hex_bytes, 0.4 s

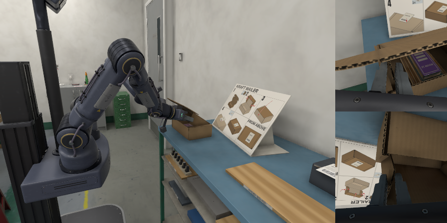R 113 296 929, 77 41 49, -59 17 79, 12. L 47 297 1107, 90 41 13, 6 18 -98, 12. Base. Camera 406, 0 26 96, 100 0 0

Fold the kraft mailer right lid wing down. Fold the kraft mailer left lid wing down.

8E984181E8476EE7C9B9871883A83183A910827B9D800800800
